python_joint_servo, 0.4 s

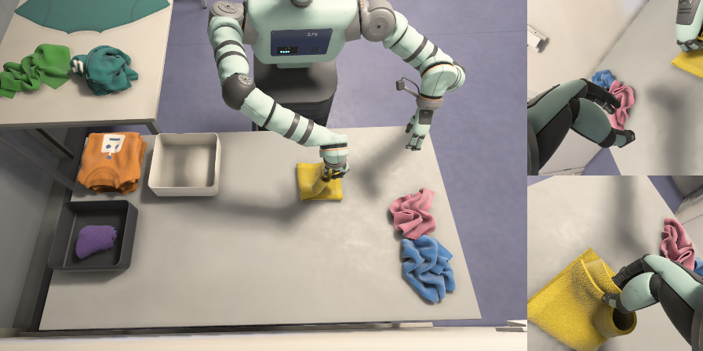R joints 112 19 -99 71 130 -67 -2, 499 82 840, -1 -41 -91, 1 91 -41, 1, tips 14 34 103, 18 47 104, 3 48 104. L joints 35 61 8 131 113 -135 87, 446 311 961, -9 0 -100, -99 8 9, 39, tips 13 -14 104, 18 -65 105, 3 -65 105. Torso joints 175. Base. Camera 948 -107 1797, -42 -2 -91, 2 100 -3
right.servo_j([1.947, 0.329, -1.728, 1.248, 2.273, -1.163, -0.037])
right.gripper.move(0.001)
right.move_thumb(0.014, 0.034, 0.103)
right.move_index(0.018, 0.047, 0.104)
right.move_middle(0.003, 0.048, 0.104)
left.servo_j([0.608, 1.061, 0.144, 2.279, 1.980, -2.354, 1.517])
left.gripper.move(0.039)
left.move_thumb(0.013, -0.014, 0.104)
left.move_index(0.018, -0.065, 0.105)
left.move_middle(0.003, -0.065, 0.105)
torso.move(0.175)
base.move(0.000, 0.000, 0.000)

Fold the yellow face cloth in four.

right.servo_j([1.926, 0.202, -1.744, 1.097, 2.289, -1.225, -0.033])
right.gripper.move(0.000)
right.move_thumb(0.014, 0.045, 0.099)
right.move_index(0.017, 0.040, 0.102)
right.move_middle(0.003, 0.044, 0.102)
left.servo_j([0.609, 1.061, 0.143, 2.280, 1.980, -2.353, 1.518])
left.move_thumb(0.013, -0.013, 0.104)
left.move_index(0.018, -0.066, 0.105)
